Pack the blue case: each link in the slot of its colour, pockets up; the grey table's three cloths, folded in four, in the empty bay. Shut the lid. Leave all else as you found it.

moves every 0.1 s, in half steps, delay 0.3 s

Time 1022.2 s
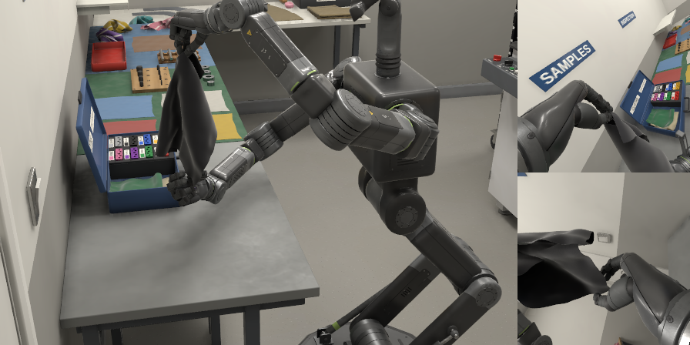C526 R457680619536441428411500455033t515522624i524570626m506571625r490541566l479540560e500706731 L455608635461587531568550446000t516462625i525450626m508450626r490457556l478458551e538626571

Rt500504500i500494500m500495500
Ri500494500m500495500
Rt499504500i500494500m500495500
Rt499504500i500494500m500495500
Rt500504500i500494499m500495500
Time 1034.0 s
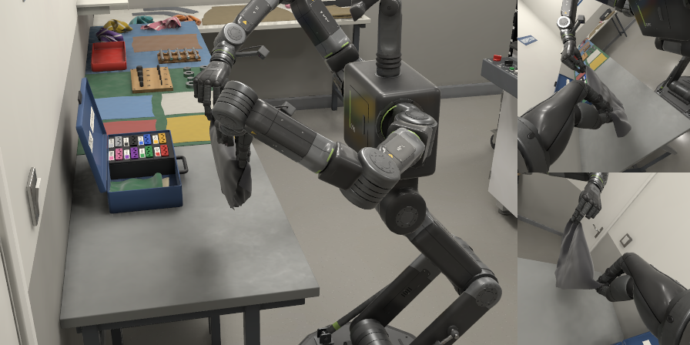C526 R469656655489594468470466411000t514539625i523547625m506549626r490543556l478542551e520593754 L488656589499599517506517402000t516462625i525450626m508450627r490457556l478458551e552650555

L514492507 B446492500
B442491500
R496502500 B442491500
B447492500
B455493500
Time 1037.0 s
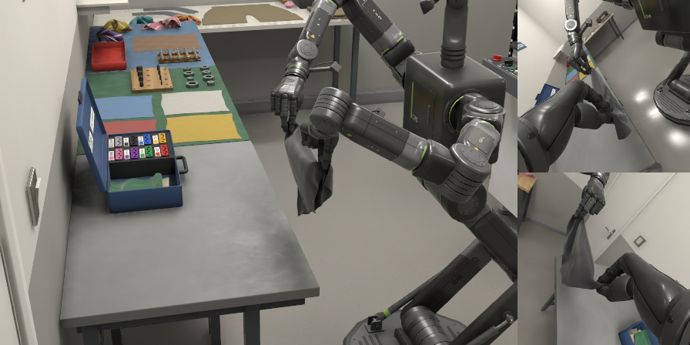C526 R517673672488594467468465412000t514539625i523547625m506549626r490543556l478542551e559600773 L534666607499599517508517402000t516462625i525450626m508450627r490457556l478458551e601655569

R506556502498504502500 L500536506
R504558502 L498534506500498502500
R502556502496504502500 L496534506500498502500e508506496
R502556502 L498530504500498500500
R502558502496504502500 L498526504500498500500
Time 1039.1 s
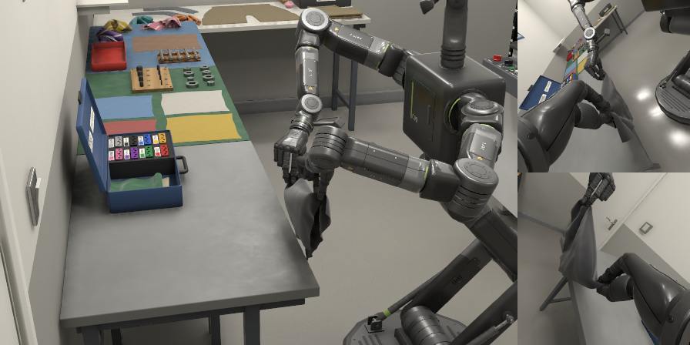C526 R519709672484591463464460416000t514539625i523547625m506549626r490543556l478542551e539631775 L532686608498598517513517402000t516462625i525450626m508450627r490457556l478458551e606662567

R486506499498500502500 L460518494502490502500
R484510499 L462522494502490502500
R482512499496500502500 L466526496502488500500
R484512499 L468528497502488502500
R484514499496500502500 L468530497502490502500
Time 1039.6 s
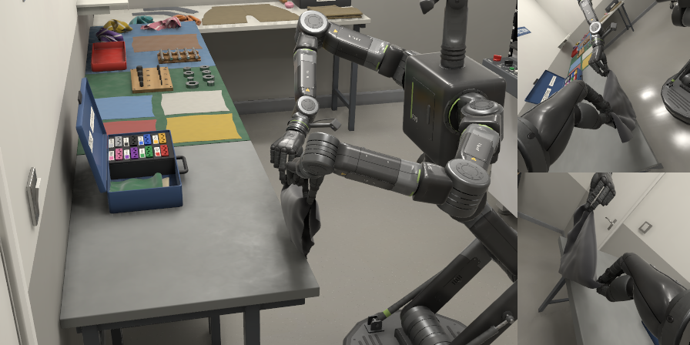C526 R516710671484591462464459417000t514539625i523547625m506549626r490543556l478542551e538634776 L525689607496598519519519404000t516462625i525450626m508450627r490457556l478458551e602664569

R484512499 L468532497502490502500
R482514499496500502500 L468532497502490500500
R482514499 L468532495504490502500
R484516501496498502500 L468532497504490502500e483508511
R486516501 L470532497502490502500
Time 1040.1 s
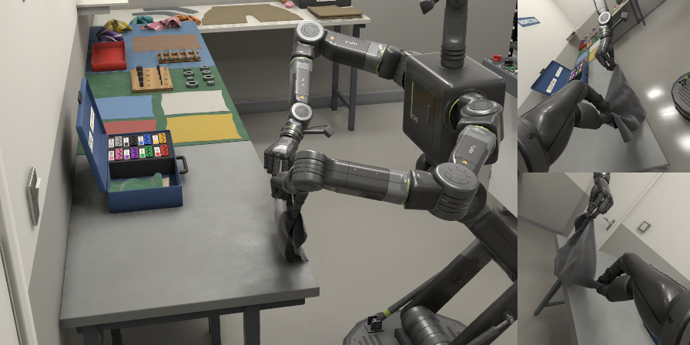C526 R511714670483590460464456418000t514539625i523547625m506549626r490543556l478542551e536641777 L516697605494598520527521406000t516462625i525450626m508450627r490457556l478458551e598667572

R486516499 L470530497502490502500
R484516499498500502500 L470532495502488502500
R484514499496498502500 L468532497502488502500
R484516501496498502500 L468532497502488502500
R484516499 L470532499504490502500
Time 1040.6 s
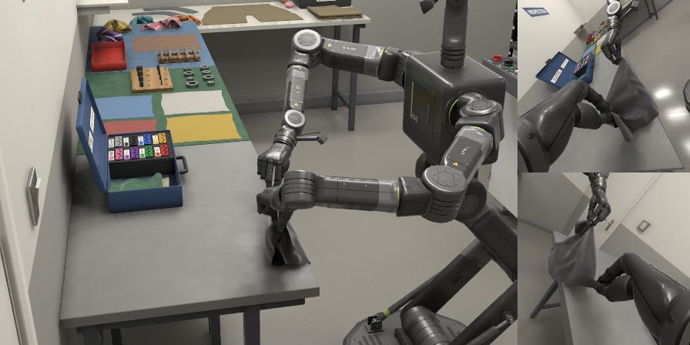C526 R506718670482589458465454418000t514539625i523547625m506549626r490543556l478542551e535649778 L508706603491597523535524410000t516462625i525450626m508450627r490457556l478458551e593670574

R484516499498500502500 L470532497504490502500
R486514499496500502500 L470532497502488502500
R488514501 L470532497502488502500
R488510501 L470532499502488502500
R492508500498498502500 L470532499502490502500
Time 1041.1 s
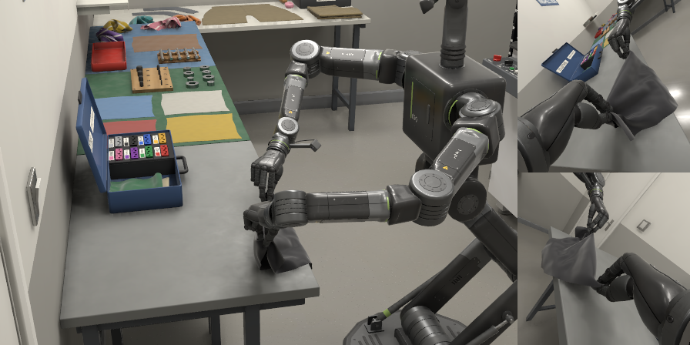C526 R502722669482588455467452419000t514539625i523547625m506549626r490543556l478542551e535657778 L499715602488596525543528414000t516462625i525450626m508450627r490457556l478458551e588675579

R494506500 L476524497502492502500
R496506502 L486516499502494502500
L494506500
L500500502
hold
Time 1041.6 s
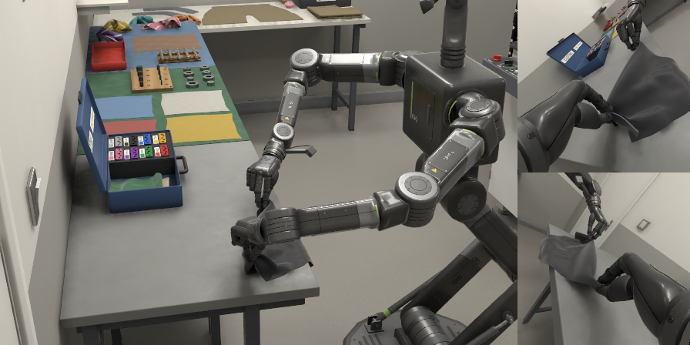C526 R499726668481587454468450420000t514539625i523547625m506549626r490543556l478542551e535664778 L491723600484595526551530419000t516462625i525450626m508450627r490457556l478458551e582678584

R500498502
R500498502
hold
hold
L502494500t501479492i496507497m497508495r500500501
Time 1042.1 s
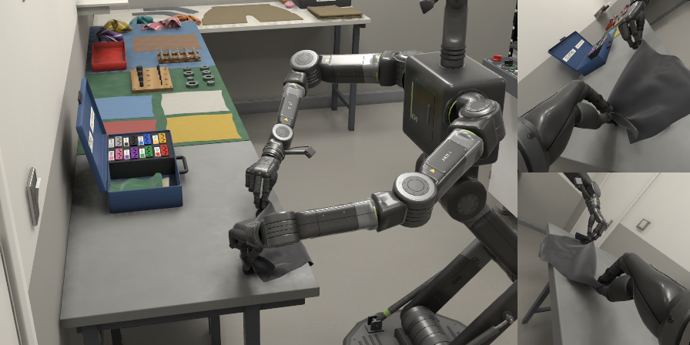C526 R498726668481586453468450420000t514539625i523547625m506549626r490543556l478542551e535665778 L490724600483595526552531420000t516462625i525450626m508450627r490457556l478458551e582679585

L502492498t500496497i499493501m498495498r500502503l501502502
L502492498t500514499i501480501m500481499r500502506l500501504
Lt500521500i501477500m500477500l501502507
Lt500522501i500481499m499480500
Lt500511500i498490499m499490500r500500502l500501504
L504492500r500500502l500500502
L504486500i499499500r500500502
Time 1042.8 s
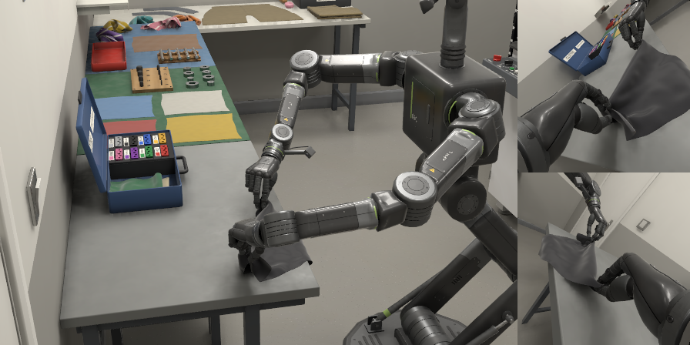C526 R498726668481586453468450420000t514539625i523547625m506549626r490543556l478542551e535665778 L490724600483595526552531420022t515471624i525434626m507434626r490460561l478460555e582679585

L504476496m500501500r500500502
L506468496r500500502
L506472496
L504484500t500499500
hold
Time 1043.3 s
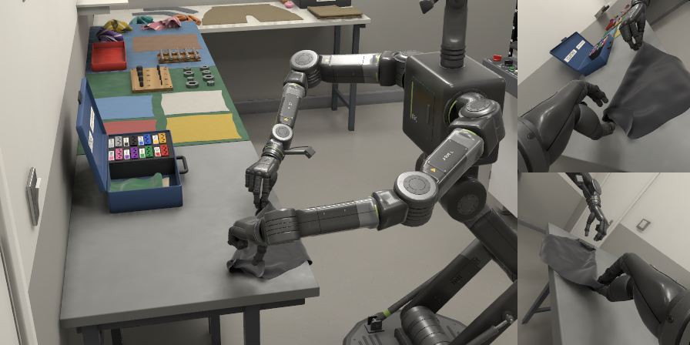C526 R498726668481586453468450420000t514539625i523547625m506549626r490543556l478542551e535665778 L490722599483595526552531420043t515482624i523425626m506424625r490460564l479461559e582678584

hold
L502496502500498500500t500501500m500499500
L508486500502494502500t500506500i500494500m500494500e515494483
L512474499504490502500t500512500i500489500m500488500
L518458497506484504500t500516500i500484500m500484500
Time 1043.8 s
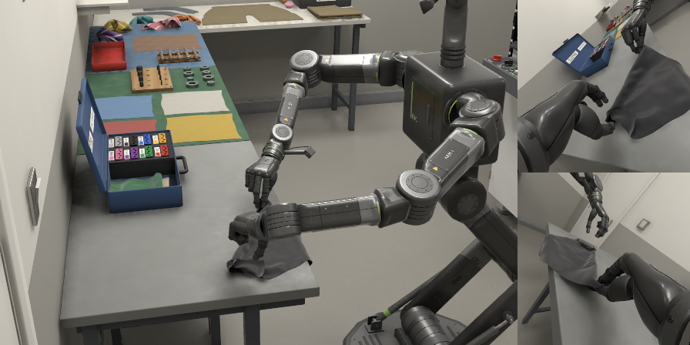C526 R498726668481586453468450420000t514539625i523547625m506549626r490543556l478542551e535665778 L491718598483595526552531420042t515481624i523425626m506425625r490460566l479461560e583676583

L524450499506478506500t500516500i500485500m500484500
L532456501508474508500
L538466508510472510500
L543482514509472512500
L547494518509472514500
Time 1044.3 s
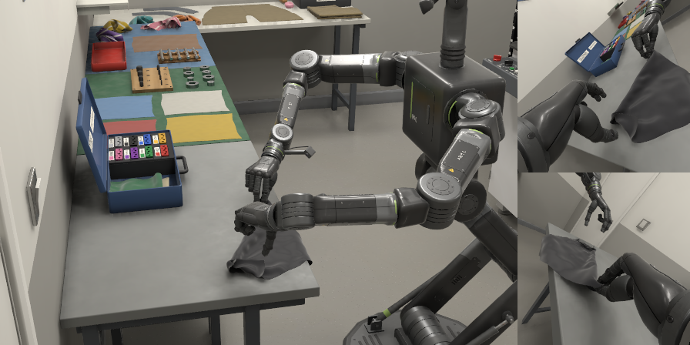C526 R498726668481586453468450420000t514539625i523547625m506549626r490543556l478542551e535665778 L494710598477594526561535429078t515499625i524407626m506407626r490460566l479461560e592675576

L549502522509474514500
L549504522509474514500
L549504522509474514500
L547504522509474514500
L535502518508480510500
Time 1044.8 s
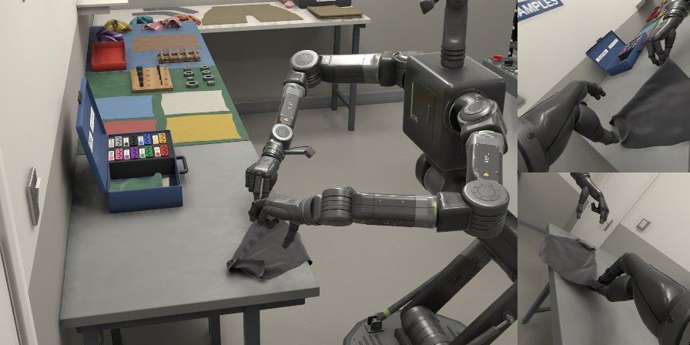C526 R498726668481586453468450420000t514539625i523547625m506549626r490543556l478542551e535665778 L505708601460588526571548449084t515503624i523405626m506404626r490460566l479461560e614674566

L523500513504488506500
L516498511504492504500
L513498515502494504500e506474496
L511498515502496504500e498460496
L514496511502494504500e496456496
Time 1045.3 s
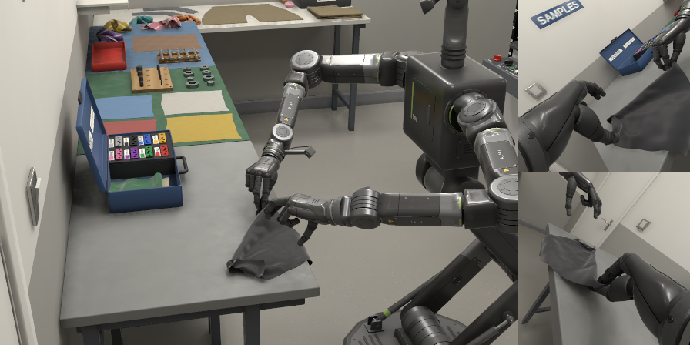C526 R498726668481586453468450420000t514539625i523547625m506549626r490543556l478542551e535665778 L513708605448582522574557465084t515503624i523405626m506404626r490460566l479461560e628670563

L520500507504490506500e504456496
L526504509504488508500e506460496
L529506513504484510500
L531510517504482510500
L535518522503480514500
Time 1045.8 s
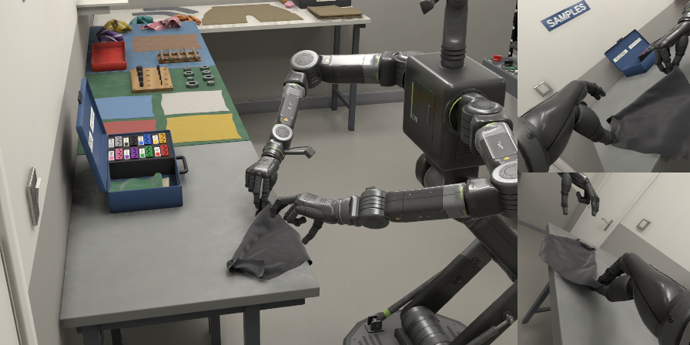C526 R498726668481586453468450420000t514539625i523547625m506549626r490543556l478542551e535665778 L516709607442579521573562471084t515503624i523405626m506404626r490460566l479461560e629661562

L535524528503478518500e502522500
L535528532501478522500e488530501
L534528534501478522500e476532503
L533524532501478524500
L533524532501478524500
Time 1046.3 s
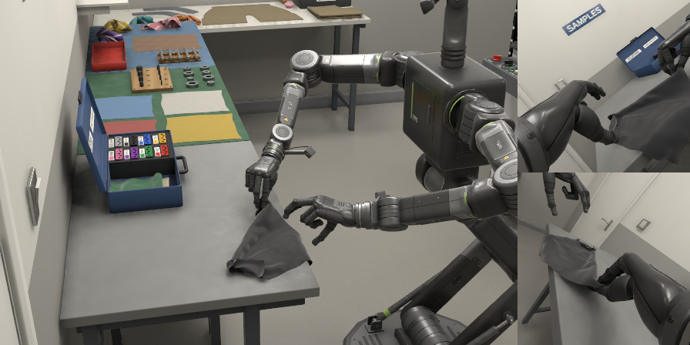C526 R498726668481586453468450420000t514539625i523547625m506549626r490543556l478542551e535665778 L524713612430570512568571486084t515503624i523405626m506404626r490460566l479461560e631660562

L533526532501478522500
L533528532501478522500
L531528531501478524500
L531528531501478524500
L529528531501478524500
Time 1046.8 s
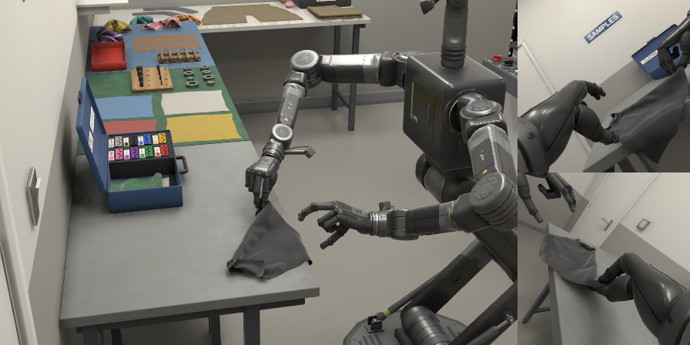C526 R498726668481586453468450420000t514539625i523547625m506549626r490543556l478542551e535665778 L531719619416555498555584498084t515503624i523405626m506404626r490460566l479461560e622669564

L525532529499480524500e468586543
L519536529497484526500e484590545
L513542525495486528500e492588548
L507544524495488530500e494586552
L505544524493488528500e500580554
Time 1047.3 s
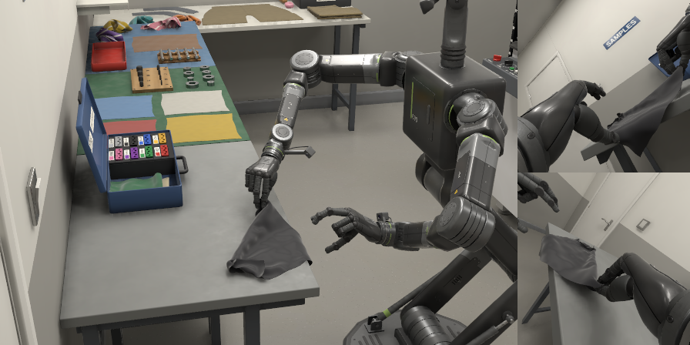C526 R498726668481586453468450420000t514539625i523547625m506549626r490543556l478542551e535665778 L538727626408536482535593506084t515503624i523405626m506404626r490460566l479461560e608687572

L505542524493490526500e506572554
L505538520493492524500e508562550
L503532516495494520500e508548542
L501522512497494514500e507536532
L502514510498496510500e507526524
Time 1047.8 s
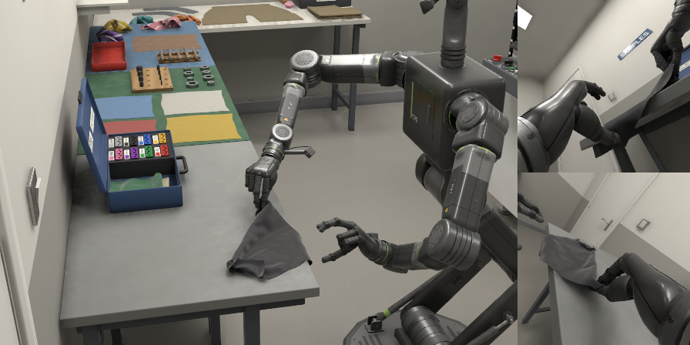C526 R498726668481586453468450420000t514539625i523547625m506549626r490543556l478542551e535665778 L539737632405512471511599503084t515503624i523405626m506404626r490460566l479461560e608708585

L504512506498498508500e507520518
hold
L502500502
hold
hold
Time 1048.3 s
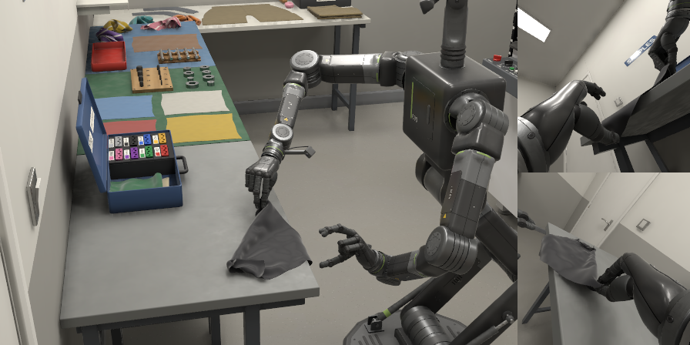C526 R498726668481586453468450420000t514539625i523547625m506549626r490543556l478542551e535665778 L540742634405500467500600500084t515503624i523405626m506404626r490460566l479461560e609718593

hold
hold
hold
L500498498
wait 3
L492502498
L484504493e506506504
L474506491e510510508
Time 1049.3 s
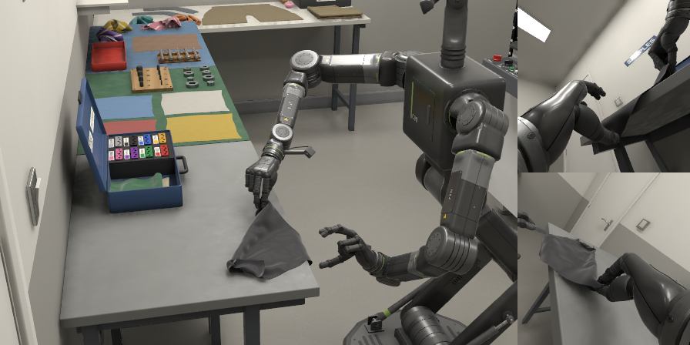C526 R498726668481586453468450420000t514539625i523547625m506549626r490543556l478542551e535665778 L539742634405500468500600500084t515503624i523405626m506404626r490460566l479461560e609718594

L470508489e512512509
L466506488e510512510
L466502488e510512510
L466500490e508510510
L466498490
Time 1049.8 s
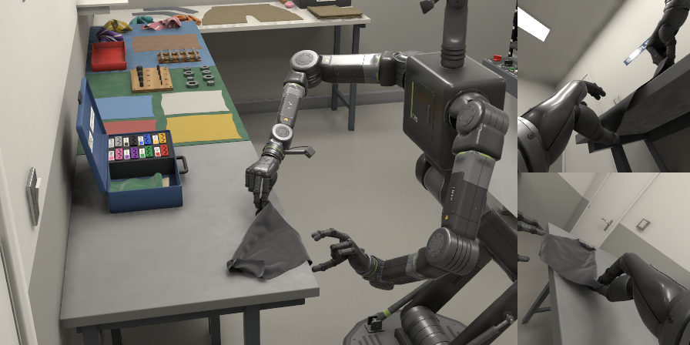C526 R498726668481586453468450420000t514539625i523547625m506549626r490543556l478542551e535665778 L533744631405500468500600500084t515503624i523405626m506404626r490460566l479461560e611719595

L468496491
L470492491
L482484493
L494478498
L500482500
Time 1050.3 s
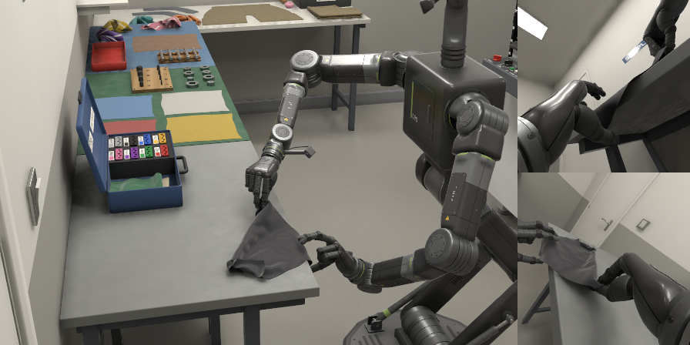C526 R498726668481586453468450420000t514539625i523547625m506549626r490543556l478542551e535665778 L525744628405500468500600500084t515503624i523405626m506404626r490460566l479461560e611721597

L502490502
hold
hold
hold
L508496500
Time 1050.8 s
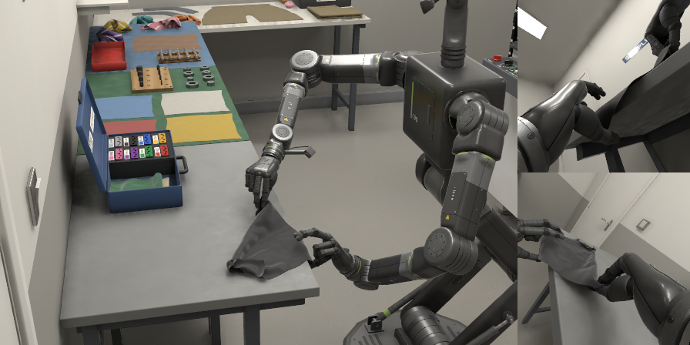C526 R498726668481586453468450420000t514539625i523547625m506549626r490543556l478542551e535665778 L523741628405500468500600500084t515503624i523405626m506404626r490460566l479461560e610720596

L514494503
L520492505
L526490505
L528486503
L526484505
L524482505
L524480505e507492486
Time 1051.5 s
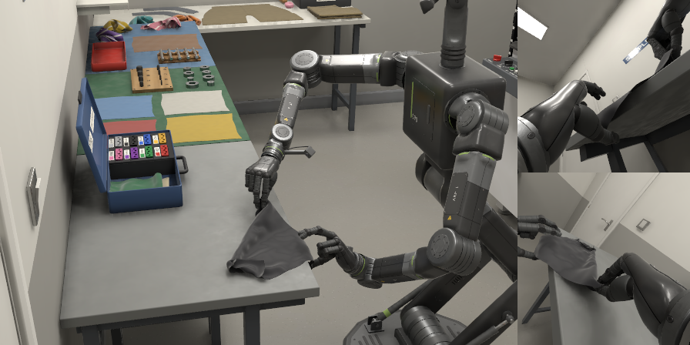C526 R498726668481586453468450420000t514539625i523547625m506549626r490543556l478542551e535665778 L526740628405500468500600500084t515503624i523405626m506404626r490460566l479461560e612720594

L522478505e505490486
L518476503e505490486
L516472503
L514472503
L510470502
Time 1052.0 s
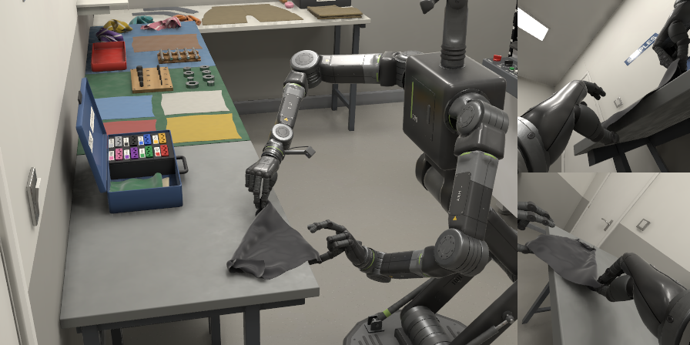C526 R498726668481586453468450420000t514539625i523547625m506549626r490543556l478542551e535665778 L532736630405501468501600500084t515503624i523405626m506404626r490460566l479461560e615718591

L506472502
L504480502
L502492500
hold
hold
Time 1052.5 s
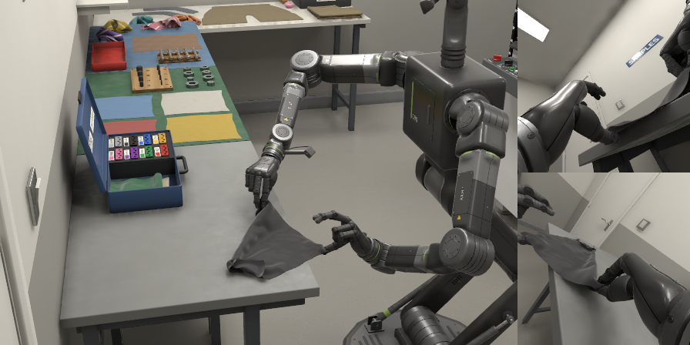C526 R498726668481586453468450420000t514539625i523547625m506549626r490543556l478542551e535665778 L535729630405500468500600500084t515503624i523405626m506404626r490460566l479461560e617715588

hold
L500500502t500495500i500504500m500505500
L500502502
L500504500i500504500
L500504500t500496500i500504500m500505500
L500504500t500496500i500504500m500505500
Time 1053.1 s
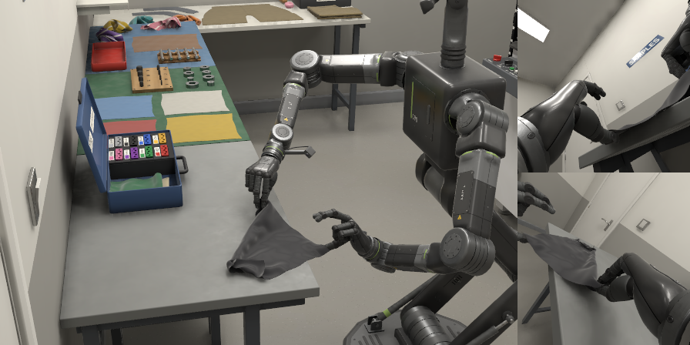C526 R498726668481586453468450420000t514539625i523547625m506549626r490543556l478542551e535665778 L535728630405500468500600500079t515500625i523407626m506406626r490460566l479461560e617715588

L500506500t500496500i500504500m500505500
L500506500t500496500i500504500m500505500
L500504502t500496500i500504500m500505500
L502504502t500496500i500504500m500505500
L502504502t500496500i500504500m500505500
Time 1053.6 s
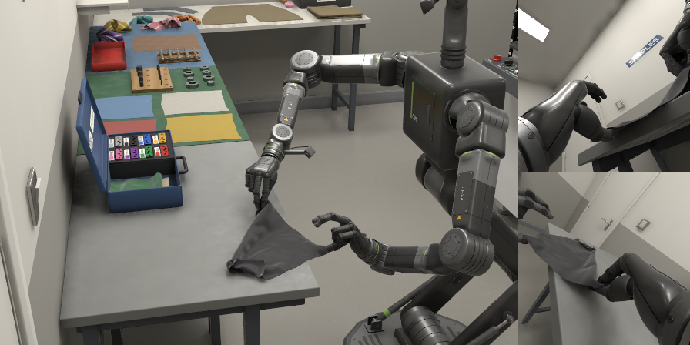C526 R498726668481586453468450420000t514539625i523547625m506549626r490543556l478542551e535665778 L534730630405500468500600500066t515494625i523413626m506413626r490460566l479461560e617716588

L502506500t500496500i500504500m500505500
L500504500t500496500i500505500m500505500
L500504500t500496500i500505500m500505500
L500504502t500496500i500505500m500506500
L502506502t500496500i500505500m500506500
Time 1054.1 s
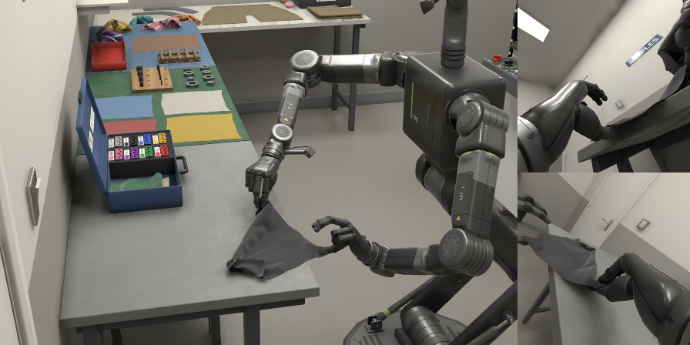C526 R498726668481586453468450420000t514539625i523547625m506549626r490543556l478542551e535665778 L534732630405500468500600500054t515488625i523419626m506421626r490460566l479461560e617716589

L502506502t500496500i500505500m500506500
L502504500t500496500i500506500m500506500
L502504500t500495500i500506500m500506500
L502504500t500495500i500506500m500506500
L502506502t500495500i500506500m500506500
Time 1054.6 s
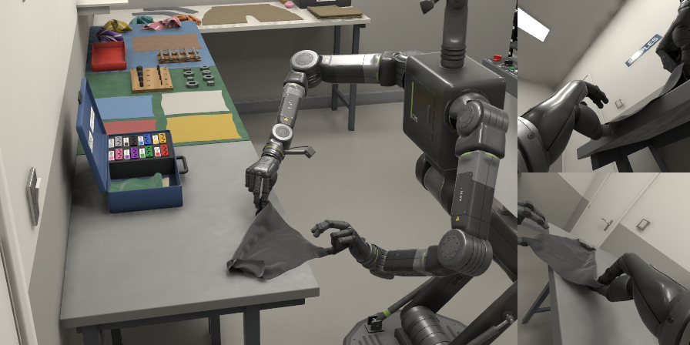C526 R498726668481586453468450420000t514539625i523547625m506549626r490543556l478542551e535665778 L534734630405500468500600500039t515483625i523427626m506430626r490460566l479461560e617717590

L502506502t500495500i500506500m500506500
L502504500t500495500i500506500m500506500
L500504500t500495500i500506500m500506500
L500504500t500494500i500506500m500506500
L502506502t499494500i500506500m500506500
